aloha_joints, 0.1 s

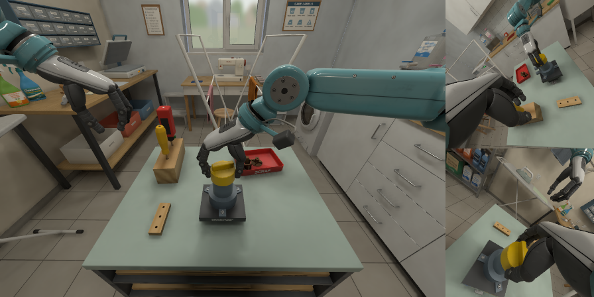R joints 124 28 -98 102 115 -52 -9, 476 3 1020, 0 -1 -100, 20 98 0, 51, tips 14 10 124, 25 76 126, 6 77 126. L joints 137 56 -99 89 127 -77 -30, 517 251 1122, 0 0 -100, -42 91 0, 25, tips 15 -27 125, 24 -67 125, 6 -66 125. Torso joints 213. Base. Head 0 35. Camera 197 0 1283, 82 0 -57, 0 -100 0
[2.384, 0.982, -1.730, 1.551, 2.222, -1.350, -0.515, 0.26, 0.015, -0.027, 0.125, 0.024, -0.067, 0.125, 0.006, -0.066, 0.125, 2.170, 0.492, -1.711, 1.772, 1.999, -0.914, -0.153, 0.53, 0.014, 0.010, 0.124, 0.025, 0.076, 0.126, 0.006, 0.077, 0.126, 0.213, 0.000, 0.000, 0.000, -0.001, 0.612]

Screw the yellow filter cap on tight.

[2.385, 0.981, -1.730, 1.553, 2.220, -1.350, -0.513, 0.26, 0.015, -0.027, 0.125, 0.024, -0.066, 0.126, 0.006, -0.066, 0.125, 2.382, 0.472, -1.913, 1.927, 1.763, -0.769, 0.487, 0.38, 0.019, 0.050, 0.114, 0.022, 0.054, 0.120, 0.006, 0.055, 0.118, 0.213, 0.000, 0.000, 0.000, -0.001, 0.612]
